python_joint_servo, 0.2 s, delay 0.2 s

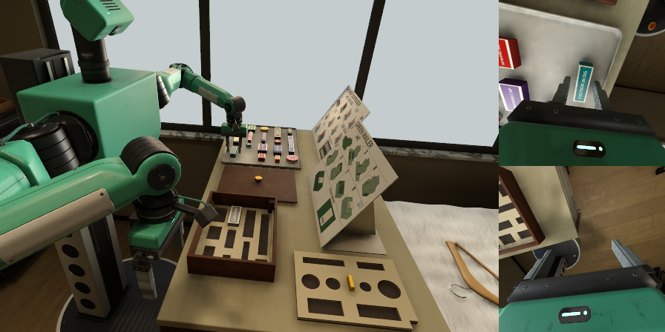R joints 103 82 -86 128 -78 101 -132, 404 -389 1034, 1 0 -100, 0 -100 0, 110. L joints 110 102 -124 132 -103 82 -51, 335 464 848, 0 0 -100, -99 -10 0, 42. Torso joints 585. Base. Camera 608 -749 1469, -14 86 -49, 98 19 4
right.servo_j([1.798, 1.435, -1.505, 2.242, -1.367, 1.769, -2.312])
right.gripper.move(0.110)
left.servo_j([1.921, 1.772, -2.167, 2.308, -1.798, 1.430, -0.895])
left.gripper.move(0.042)
torso.move(0.585)
base.move(0.000, 0.000, 0.000)

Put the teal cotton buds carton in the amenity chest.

right.servo_j([1.797, 1.435, -1.505, 2.243, -1.368, 1.768, -2.312])
left.servo_j([1.924, 1.774, -2.171, 2.309, -1.799, 1.430, -0.895])
left.gripper.move(0.021)
